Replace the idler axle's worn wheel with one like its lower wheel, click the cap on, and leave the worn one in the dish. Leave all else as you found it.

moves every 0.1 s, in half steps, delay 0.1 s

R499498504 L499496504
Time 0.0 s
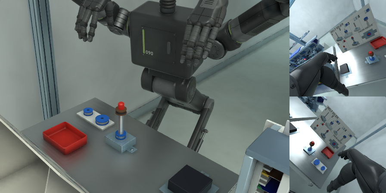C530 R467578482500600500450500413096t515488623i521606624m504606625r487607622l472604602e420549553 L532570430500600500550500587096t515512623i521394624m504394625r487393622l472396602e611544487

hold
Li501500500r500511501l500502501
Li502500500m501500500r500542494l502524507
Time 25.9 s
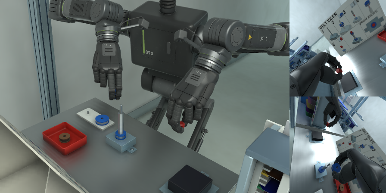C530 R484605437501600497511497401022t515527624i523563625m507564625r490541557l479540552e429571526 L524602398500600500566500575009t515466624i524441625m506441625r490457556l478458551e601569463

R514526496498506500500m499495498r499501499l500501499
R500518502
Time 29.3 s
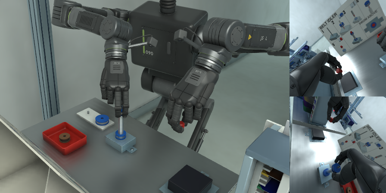C530 R487617435500600496508496400035t514521624i524571625m506571625r490542558l478541552e433575522 L524602398500600500566500575009t514466624i524441625m506441625r490457556l478458551e601569463

R499484504r500499505l501498504
R501462504r500499505l501499504
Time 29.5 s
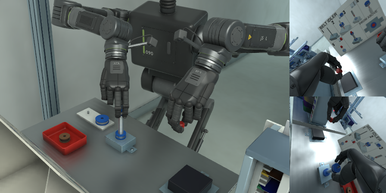C530 R487617435500600496508496400036t515521624i524572625m506572625r490541561l478540555e433575522 L524602398500600500566500575009t514466624i524441625m506441625r490457556l478458551e601569463

R495438507r500500502l500500502 L488496514
R486428516l500500502 L469496533
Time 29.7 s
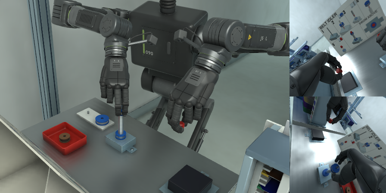C530 R487614435500600496508496400037t515521624i524572625m507573625r490540565l479539558e433574522 L524602398500600500566500575009t514466624i524441625m506441625r490457556l478458551e601569463

R467438534t500494500i499506500m500506500e478466530 L446496555498500500500
R443464558t500489500i499512500m500511500e449478547 L429496574
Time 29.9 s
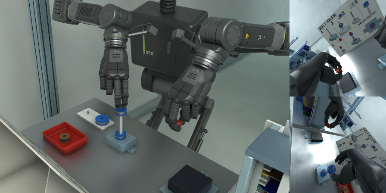C530 R486607436500600496508496400037t515521624i524572625m507573625r490540566l478539559e433571524 L521602400500600501566500576009t514466624i524441625m506441625r490457556l478458551e601568463

R425486573t500485500i500516500m500515500 L420496584
R418494580t500483500i500517500m500517500 L417496586498500498500t501490497m500505498
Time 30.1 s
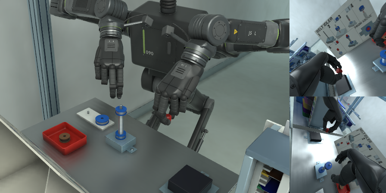C530 R481603441500600496508496400048t515515624i523578625m507579625r490540566l478539560e428568529 L515602407500600500566501576009t514466624i524441625m506441625r490457556l478458551e599566463

R421494578t500482500i500516500m500517500 L418496584t501489496i498506498m500506497e460472500
R423494577t501483499i500515499m500517500 L420496584e449474498
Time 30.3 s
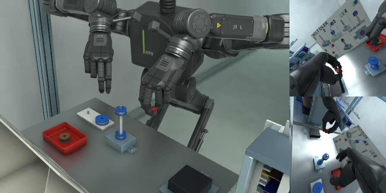C530 R473603449500600495507495400070t514505624i524590626m507589625r490540566l478539560e420568536 L506602416500600499566501576009t515466624i524441625m506441625r490457556l478458551e595563463

R423494577 L422500581t500488496m500507497e443474499
R421492578i500505499 L426506579498500500500t500490497m500505498e441474501
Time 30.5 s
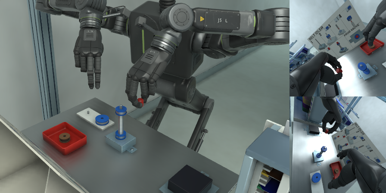C530 R465602457500600495508495400094t515492624i524601625m507601625r490540566l478539560e413569544 L498601424500600498565501576009t515465624i523441625m506442625r490457556l478458551e591561463

R427492573 L441520562t500492498i499505499m501504499
R441494560t500499500 L469536533
